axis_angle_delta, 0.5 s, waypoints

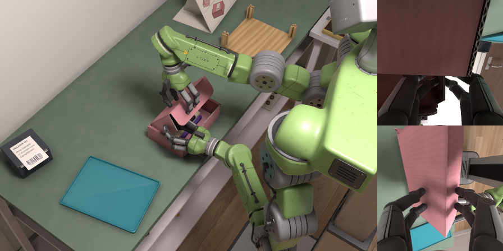R 524 -10 167, -23 0 -97, -97 0 23, 57, tips 19 -36 147, 18 37 147, -18 37 147, -18 -37 146. L 523 63 109, 99 10 -7, -10 99 -8, 3, tips 18 14 146, 18 -5 145, -18 -9 145, -18 10 147. Base. Camera -34 810 1365, 33 -51 -80, -82 -57 3

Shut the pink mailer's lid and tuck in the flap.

right position: 0.1 0.0 -0.1; rotation: -0.19 -0.97 0.17 0.3; gripper: 5.3; thumb: 0.0 0.0 0.0; index: 0.0 -0.5 0.0; middle: 0.0 -0.4 -0.1; ring: 0.0 0.0 0.0
left position: -6.1 4.7 0.2; gripper: 1.7; thumb: 0.0 0.2 0.1; index: 0.0 -1.1 0.2; middle: 0.0 -0.8 0.1; ring: 0.0 0.8 0.0
base: 0.0 0.0 0.0
